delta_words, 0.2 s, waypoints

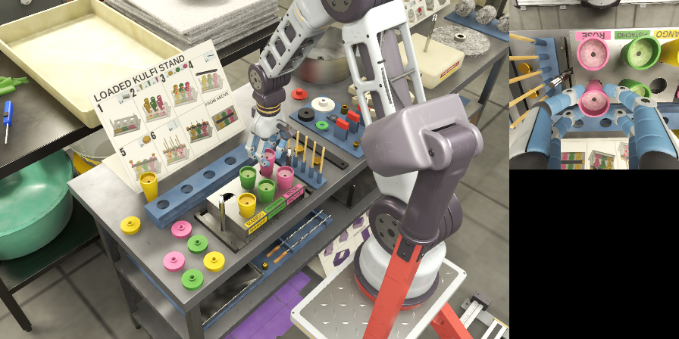R 37 864 935, 0 100 -1, -71 0 -70, 25, tips 19 -20 146, 18 21 146, -18 20 146, -18 -21 146. Camera 992, 0 70 71, 100 0 0

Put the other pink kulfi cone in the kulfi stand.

R down 15 tipaway 0 close 15t500508497i500487495m500488496r500512496
